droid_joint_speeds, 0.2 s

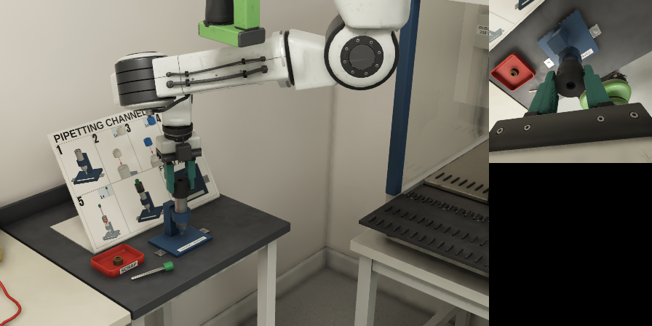R joints -43 80 109 79 -83 -70 158, 841 4 157, 0 0 -100, -29 -96 0, 39. Torso joints 579. Base. Camera -357 832 840, 70 -60 -40, -65 -76 0

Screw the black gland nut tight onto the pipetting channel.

[0.00, -0.01, -0.01, 0.00, 0.01, -0.01, 0.67, 0.43, 0.001, 0.000, 0.000, 0.00]
